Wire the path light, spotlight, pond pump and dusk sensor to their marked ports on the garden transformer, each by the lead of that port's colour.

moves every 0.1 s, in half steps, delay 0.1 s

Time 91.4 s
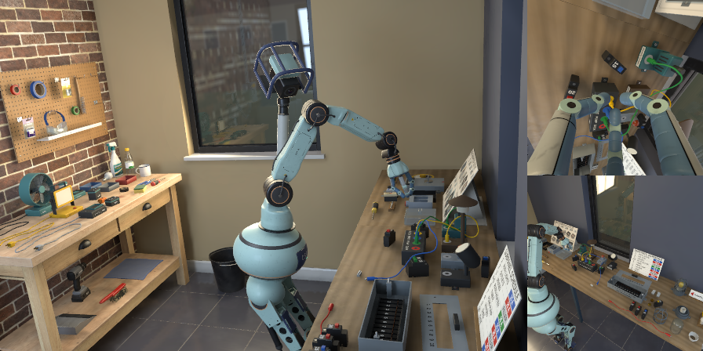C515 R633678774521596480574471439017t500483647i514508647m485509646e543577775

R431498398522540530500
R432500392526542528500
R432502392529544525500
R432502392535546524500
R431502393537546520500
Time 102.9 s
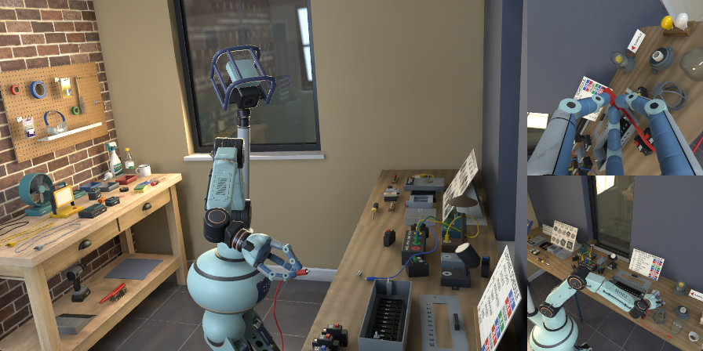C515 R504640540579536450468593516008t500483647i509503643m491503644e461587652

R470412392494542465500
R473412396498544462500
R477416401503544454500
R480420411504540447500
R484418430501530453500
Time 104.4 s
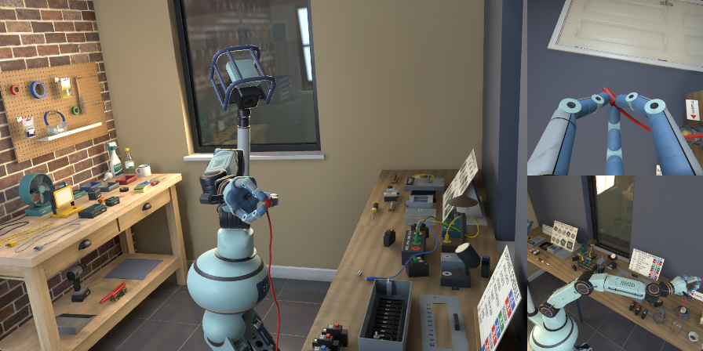C515 R494584508553497415532593517008t500483647i509504643m491504644e461590649

R507486570496488523500
R515486577496484528500
R525484587496480532500
R534480603496476537500
R538480617499474536500
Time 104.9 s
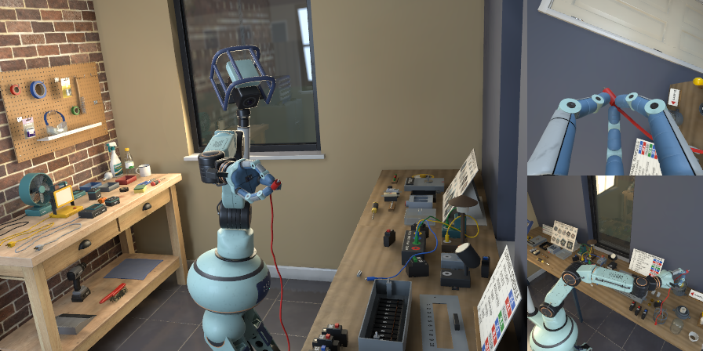C515 R499580529564508424506599515008t500483647i509504643m491504644e462578667

R536482625504472530500
R534484629509474525500
R537486628512476523500
R541488625513478521500
R550490624513478521500
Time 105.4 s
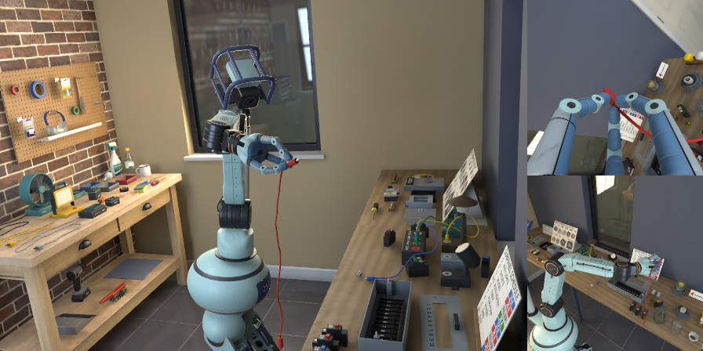C515 R509576564576529441478596518008t500483647i509504643m491504644e465569690

R559492621513476521500
R567494619511474522500
R574494618510472519500
R579496617509468516500
R583498614507462516500
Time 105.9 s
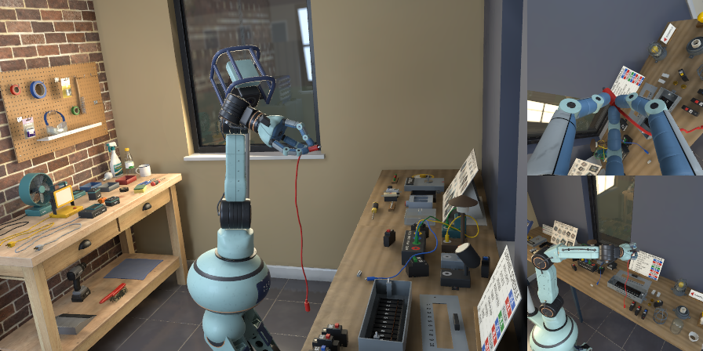C515 R527575598580547463456588519008t500483647i509504643m491504644e466566706

R587498612506458515500
R587500607506458515500
R581502597504460514500
R576502590502464513500
R566502575500470512500
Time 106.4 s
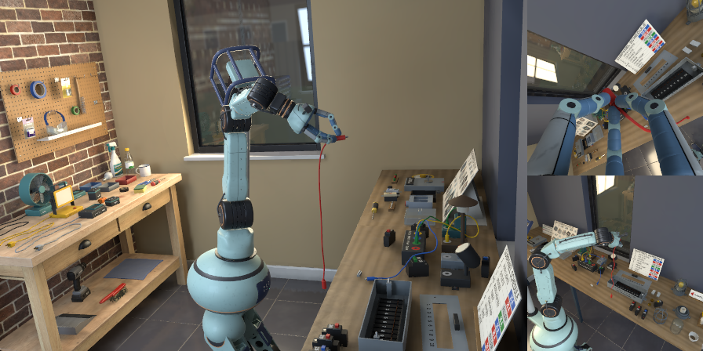C515 R549576628580560494440580503008t500483647i509504643m491504644e466566707

R559500562500474509500
R554500555502478505500
R550500550503482504500
R544500545502486501500
R537500536501490498500
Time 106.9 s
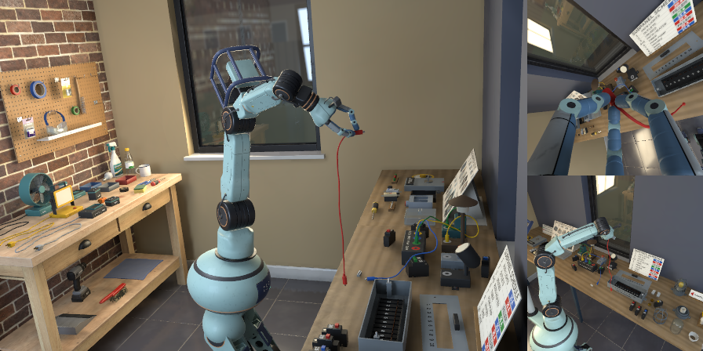C515 R564576645575565510435576490008t500483647i509504643m491504644e469567703

R526500528501494498500
R517500519501496498500
R509500509
hold
hold
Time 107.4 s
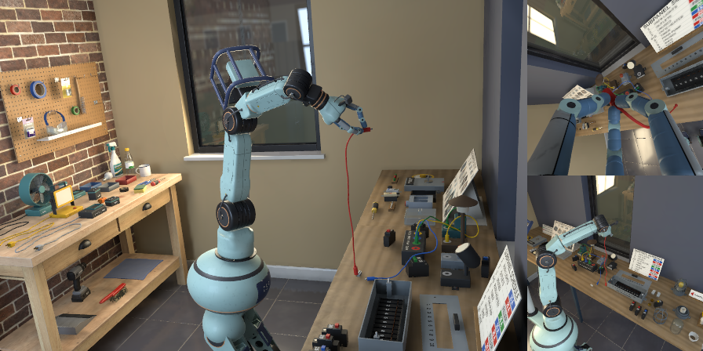C515 R570576650575564514437577488008t500483647i509504643m491504644e470567703

hold
hold
hold
hold
hold
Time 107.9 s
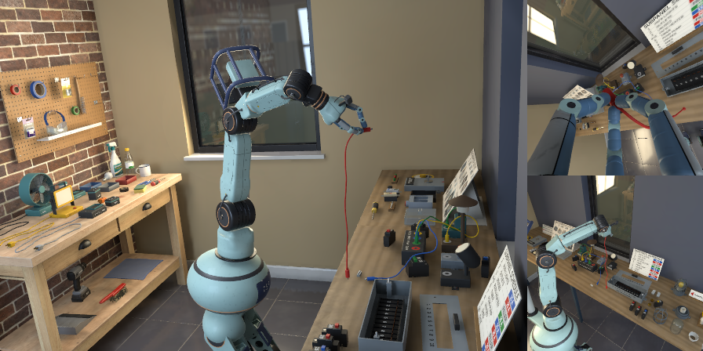C515 R570576650575564514437577488008t500483647i509504643m491504644e470567703

hold
hold
hold
hold
hold
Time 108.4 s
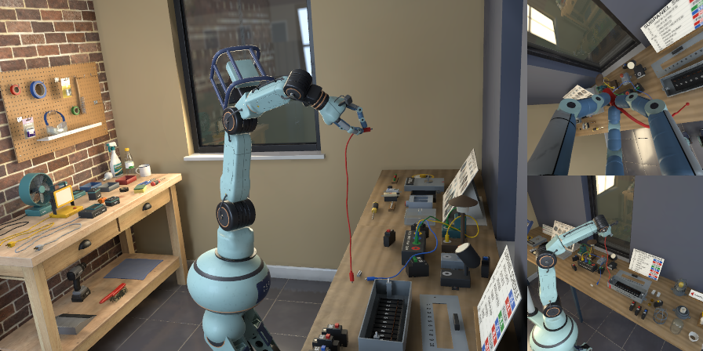C515 R570576650575564514437577488008t500483647i509504643m491504644e470567703

hold
R502518501
R505538503
R510558510
R514574519
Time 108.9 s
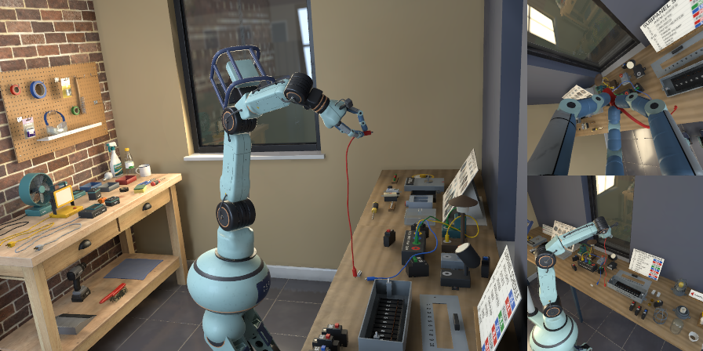C515 R570582651575564514437577488008t500483647i509504643m491504644e468567705

R518582533
R521584548500498500500
R522578560
R523574565
R524570568497492505500
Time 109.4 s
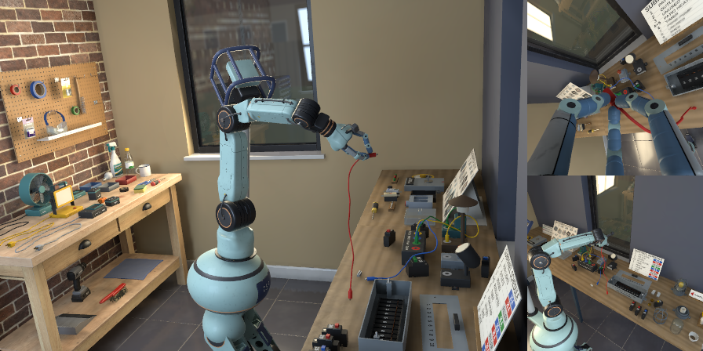C515 R576604663575564515437577488008t500483647i509504643m491504644e462566711

R527570572491482511500
R533568568481472517500
R537568566471462523500
R540568561462456523500
R542568555459454521500
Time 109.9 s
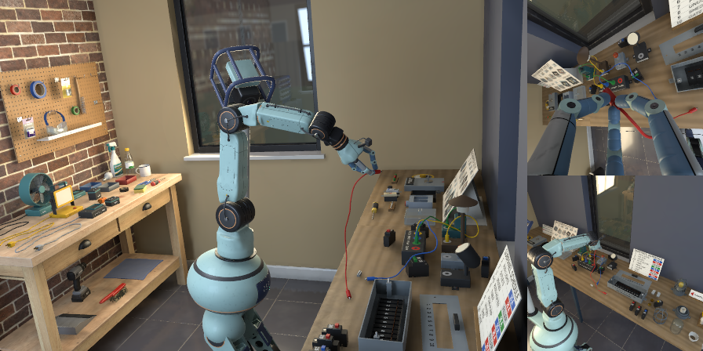C515 R584624682561577519433562459008t500483647i509504643m491504644e469567707

R544568552456452521500
R546564546455454519500
R548564542452452517500
R548564538451452514500
R547562535452454512500
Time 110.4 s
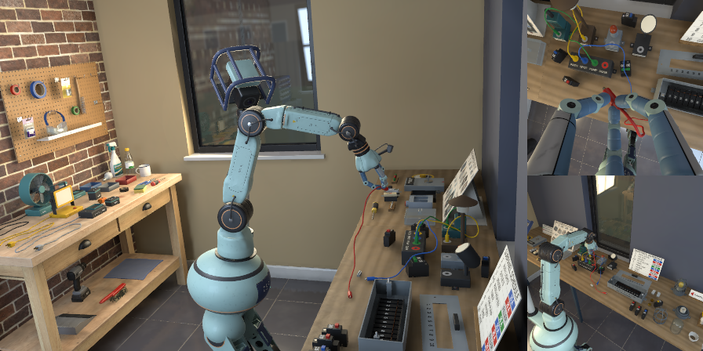C515 R596642695539592504455523414008t500483647i509504643m491504644e488572705

R547562535452454512500
R547562535450456511500
R549564536450456511500
R549564539450454511500
R549568539450454511500
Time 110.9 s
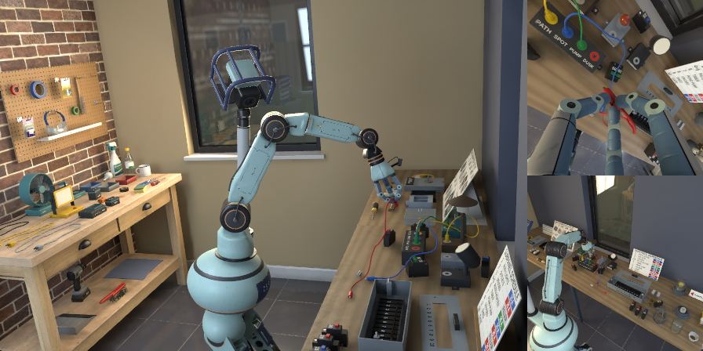C515 R608660703532592476496476403008t500483647i509504643m491504644e506581712

R551574540450454511500
R552576538451456510500
R551582535456460510500
R550584530461464508500
R538582514471474507500
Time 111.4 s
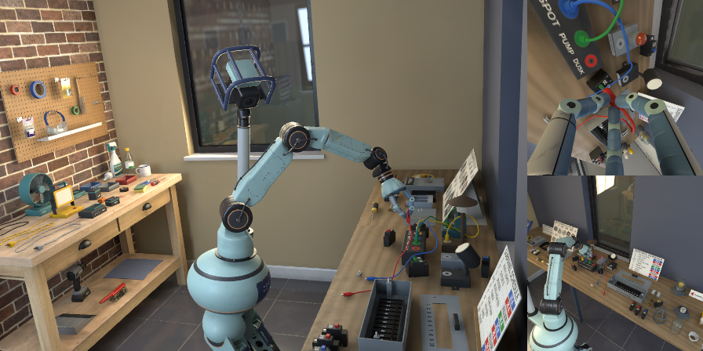C515 R622681713537579452537440429008t500483647i509504643m491504643e524597724

R526574498481486505500
R516558493492494502500
R506544494
R502522496
hold
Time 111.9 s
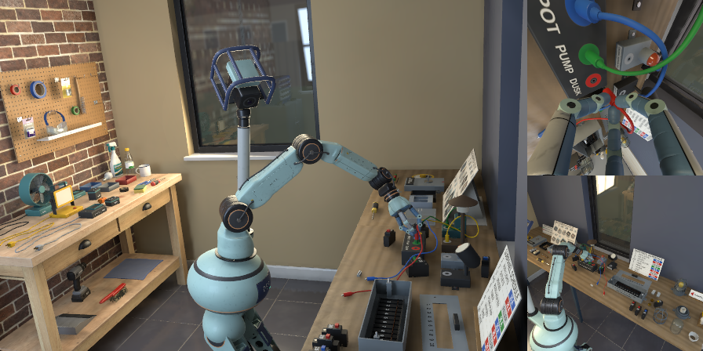C515 R628697713539575446546434441008t500483647i509504643m491504643e531606726

R500500500
hold
hold
hold
hold
R494508499
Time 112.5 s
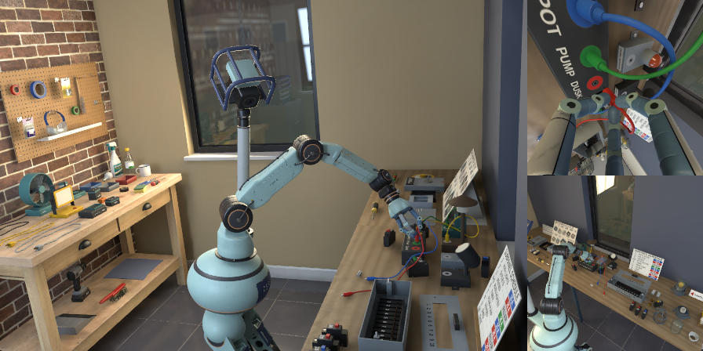C515 R628697713540575447546434441008t500483647i509504643m491504643e531606726

R488516500
R491516500
R497514501
R500512500
R500508500
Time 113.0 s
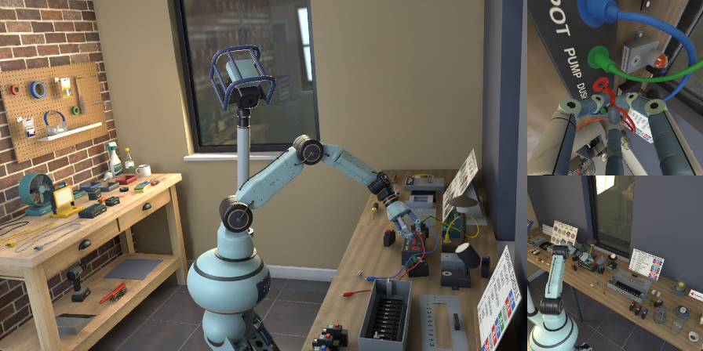C515 R626701713540575447546434441008t500483647i509504643m491504643e531606726

R500508496
R500512491
R500512496
R499510502
R498514504506500506500
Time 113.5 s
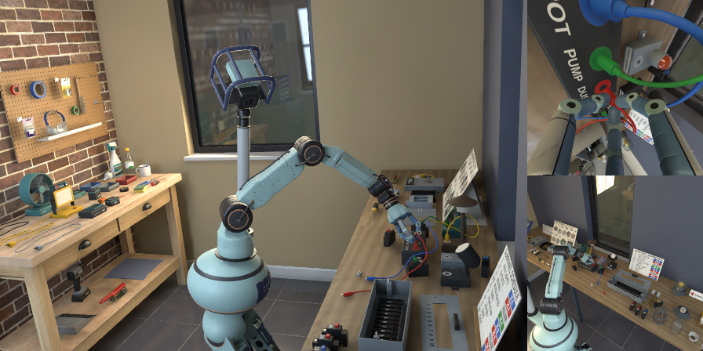C515 R626703712540575447546433441008t500484647i509504643m491504643e532607726

R499516502512500511500
R501516498516500513500
R501520498517500511500i491495495m509497495
R500522500515500510500
R498522499510500510500
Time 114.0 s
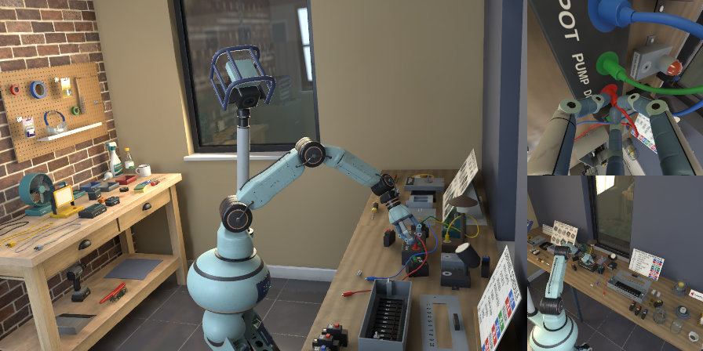C515 R626705713534583456551444434011t500484647i509507644m491507644e533608723

R499528497i490494495
R499532497503500504500i493495496
R499532497
R499532497
hold
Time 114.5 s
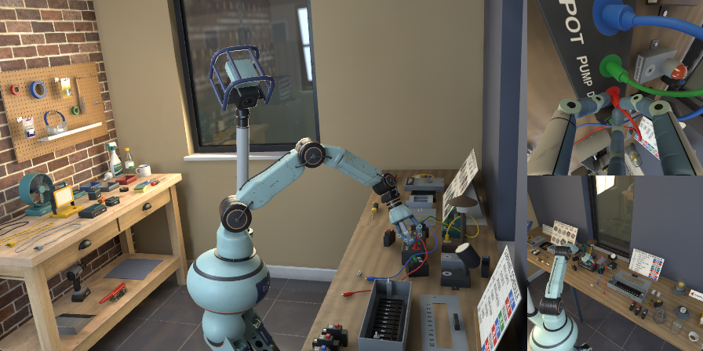C515 R626706713532585458552447433014t500483647i510511643m491511643e533608723

hold
R503516495i495495498
R504504493
R504496493m506495497
R502492496
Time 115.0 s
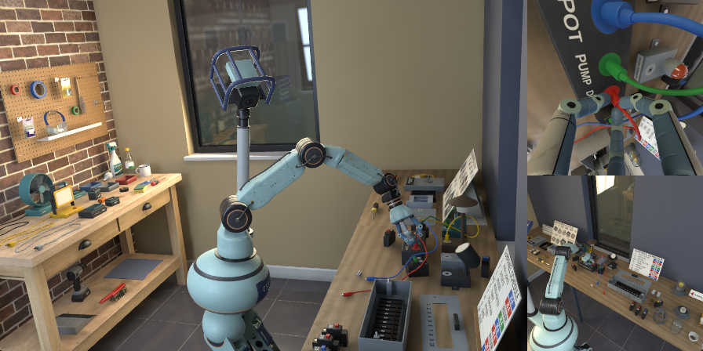C515 R626705712531585458552448433011t500483647i511508643m492507643e533608722

R501490498i494500498m505500498
R501490498
hold
Ri494500498m505500498
Ri495499498m505498498
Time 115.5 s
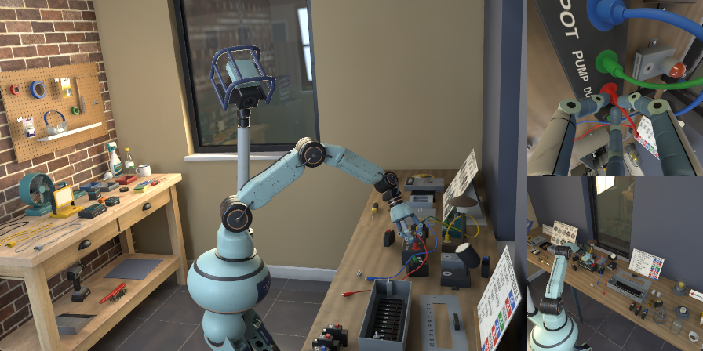C515 R626704712531586459553449432010t500483647i511506643m492506643e533607722

Ri495498498m505497498
Ri504502503m494502504
Ri505503504m492504505
Ri505504504m491505505
R499498502i502502502m496502502
R498494504m500500499
R493484508i499500499m502499499
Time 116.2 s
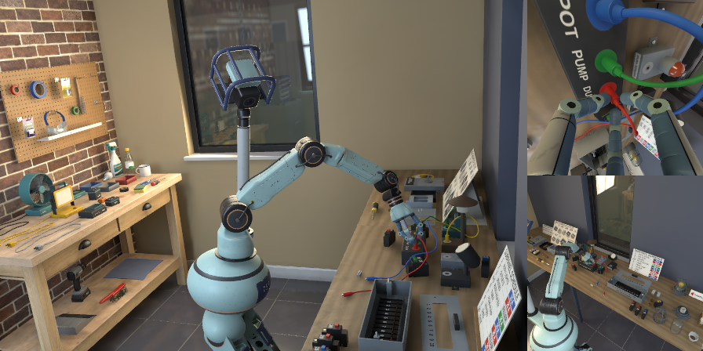C515 R626703712531586459552448432019t500483647i515509647m484509648e532607722

R489474512i499499499
R483456523
R476440530
R472428535
R473426536
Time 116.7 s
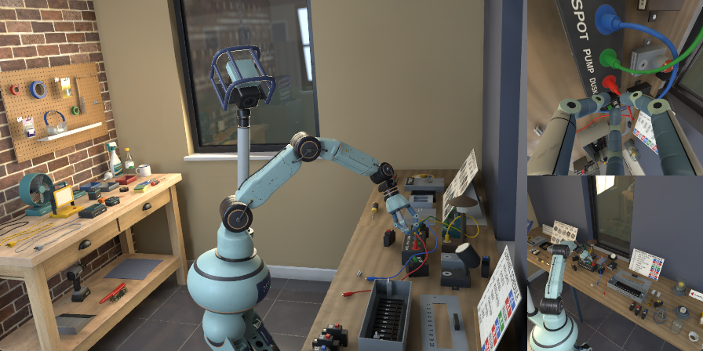C515 R621690719531586459553448432017t500483647i514508646m486508647e526599724

R483452523
hold
hold
hold
R484504484499498506500
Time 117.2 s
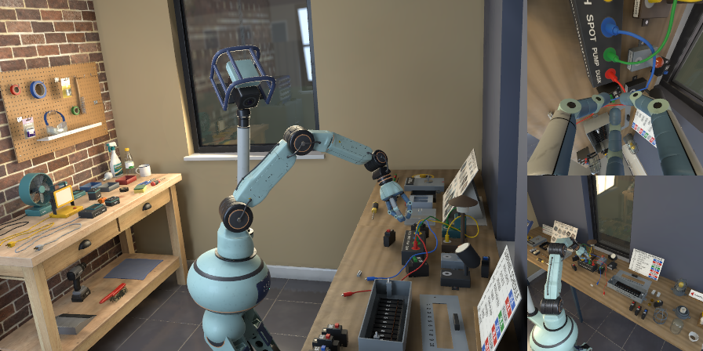C515 R619683722531586459553449432017t500483647i514508646m486508647e523596725

R465510465498496512500
R450516442496488523500
R436520426497482535500
R428522419498476540500
R426522418502472542500
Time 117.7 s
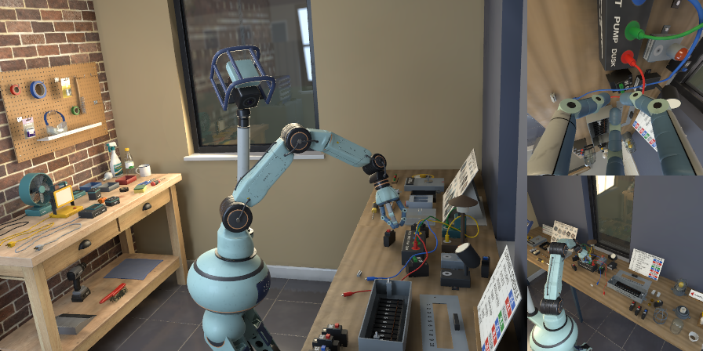C515 R606687708517590459569460440017t500483647i514508646m486508647e519590717

R426522418505470544500
R428522419510468544500
R430522420516466541500
R429522417520466538500
R427524416522468535500
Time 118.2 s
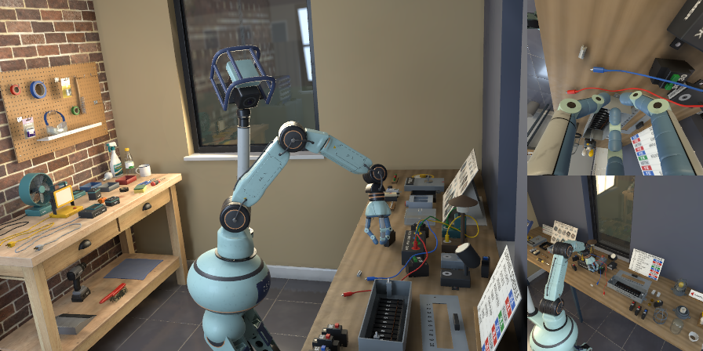C515 R583694684490596472594500467017t500483647i514508646m486508647e515588705

R429526417526470532500
R430534420528474527500
R432546424529478523500
R441562433527484522500
R451572443525488521500
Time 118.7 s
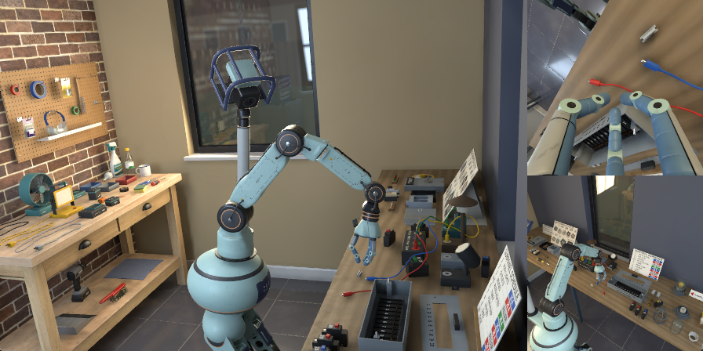C515 R565703665473596492596526491017t500483647i514508646m486508647e517592690

R468566462516492513500
R482550479506496506500
R490528492502498501500
hold
R500500500500500500500
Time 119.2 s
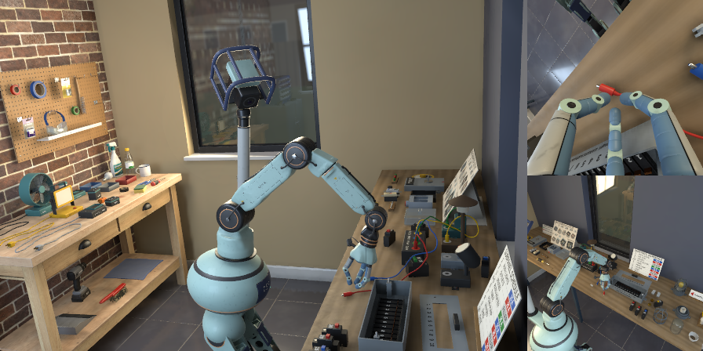C515 R559716658466594500594534499017t500483647i514508646m486508647e521599684

R502500501
Rt500490500
Rt500487499
Rt500487500
Rt500484500
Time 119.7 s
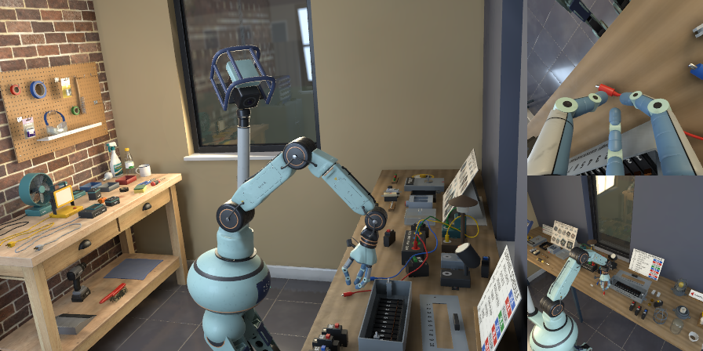C515 R559716659466594500594534499023t500474647i514508646m486508647e521599684

Rt500485500
hold
hold
hold
hold
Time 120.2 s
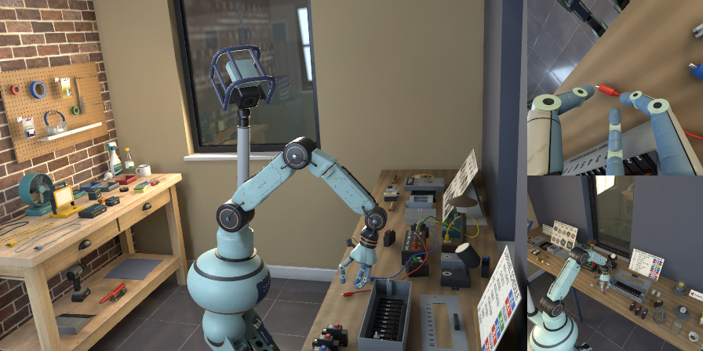C515 R559716659466594500594534499034t500457646i514508646m486508647e521599684

hold
R487512499500504500500
R478524499500508500500
R480528498500506500500
R489524499
R494520499
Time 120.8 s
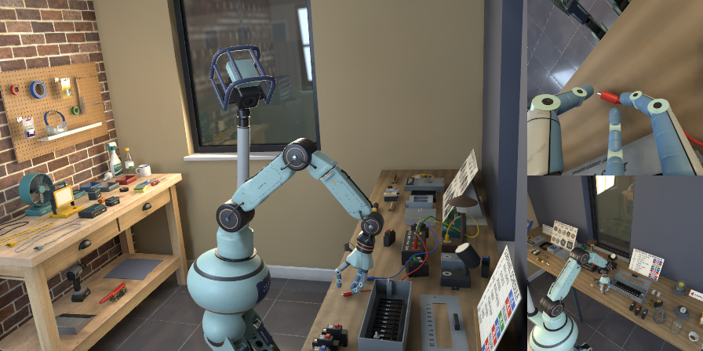C515 R555722658466594502594534495034t500457646i514508646m486508647e522600682

R497514501
R500512500
R500508500
hold
R497506501i500502501
hold
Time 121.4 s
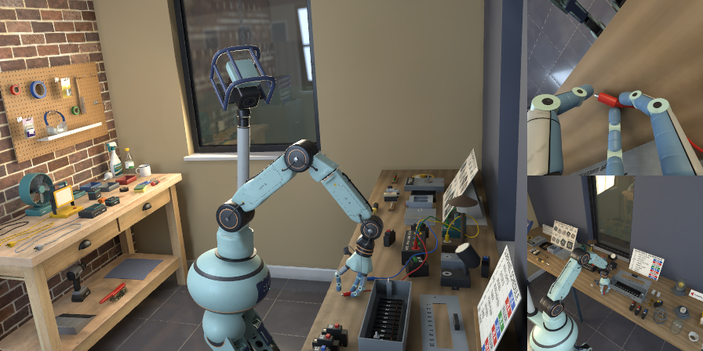C515 R555724658466594502594534495033t500457646i514507646m486507646e522601682

Rm499502501
hold
Ri501502501
Ri490496498m510495498
Ri484492491m515492491
